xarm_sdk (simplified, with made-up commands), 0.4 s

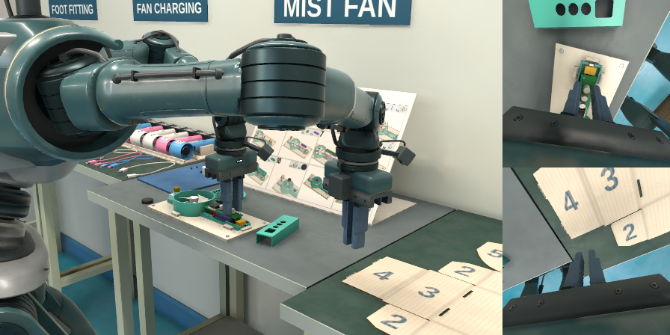R 439 -339 98, 0 0 -100, 3 -100 0, 10. L 401 16 48, 0 0 -100, -96 -27 0, 19. Base. Camera -109 -980 452, 47 84 -27, 87 -49 0
right.set_servo_cartesian([439.5, -339.3, 97.6, -180.0, 0.0, 1.7])
right.set_gripper_position(80)
left.set_servo_cartesian([400.9, 16.3, 47.9, -180.0, 0.0, -74.5])
left.set_gripper_position(145)
base.move(0.0, 0.0, 0.0)

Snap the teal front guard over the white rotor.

right.set_servo_cartesian([439.3, -339.3, 98.2, -180.0, 0.0, 1.7])
left.set_servo_cartesian([400.8, 16.6, 49.9, -180.0, 0.1, -74.4])
base.move(0.2, 0.1, 0.0)
